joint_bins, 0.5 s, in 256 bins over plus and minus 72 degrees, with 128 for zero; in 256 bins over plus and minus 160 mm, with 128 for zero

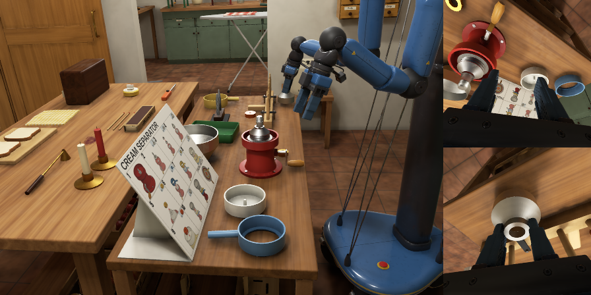R joints 47 -8 108 4 -86 -17, 339 -465 78, 22 -13 -97, 50 87 0, 37. L joints 6 1 126 -1 -104 1, 483 260 232, 38 5 -92, -13 99 0, 56. Torso joints 777. Base. Camera 840 1378 664, -8 -90 -42, -99 12 -6

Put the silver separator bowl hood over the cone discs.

107 122 156 125 107 140 0 128 128 128 128 128 128 151 128 128 128 128
